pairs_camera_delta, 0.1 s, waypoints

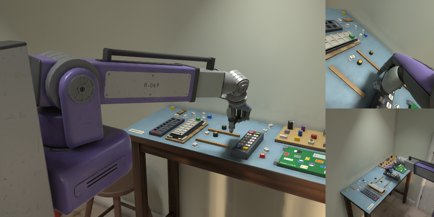R 261 71 1251, -5 94 34, 43 -28 86, 3, tips 15 32 122, 16 64 122, 6 36 87, -8 31 78, -18 32 71. Base. Camera 559, -3 -94 -34

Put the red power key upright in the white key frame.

position x=+70 y=+32 z=-95 rotation rx=-0.4 ry=-0.3 rz=-0.6 grip=+1 thumb thumb_x=+0 thumb_y=+0 thumb_z=+0 index index_x=+0 index_y=+0 index_z=+0 middle middle_x=+0 middle_y=+0 middle_z=+0 ring ring_x=+0 ring_y=+0 ring_z=+0 little little_x=+0 little_y=+0 little_z=+0 | base forward=+0 left=+0 turn_left=+0.0
